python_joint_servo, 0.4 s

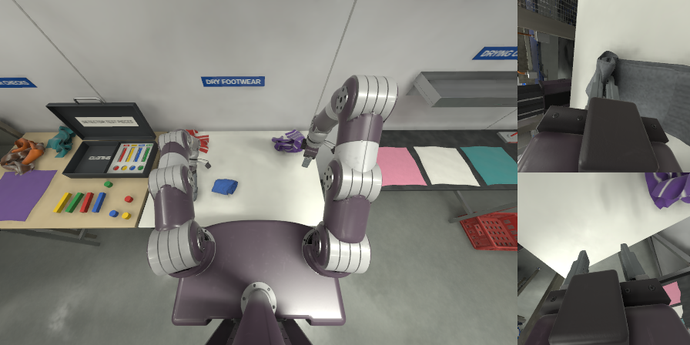R joints 5 50 -12 113 0 28 -75, 470 -226 1013, 1 0 -100, 94 -35 1, 60. L joints 15 82 7 56 157 -81 -94, 377 366 892, -74 20 -64, 66 5 -75, 9. Torso joints 828. Base. Head 0 60. Camera 10 0 1687, 50 0 -87, 0 -100 0
right.servo_j([0.093, 0.872, -0.214, 1.980, 0.000, 0.491, -1.310])
right.gripper.move(0.060)
left.servo_j([0.267, 1.440, 0.124, 0.978, 2.733, -1.419, -1.646])
left.gripper.move(0.009)
torso.move(0.828)
base.move(0.000, 0.000, 0.000)
head.move(0.000, 1.048)

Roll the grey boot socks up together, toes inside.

right.servo_j([0.092, 0.873, -0.214, 1.979, 0.000, 0.492, -1.310])
left.servo_j([0.271, 1.398, 0.145, 1.026, 2.728, -1.393, -1.637])
left.gripper.move(0.030)
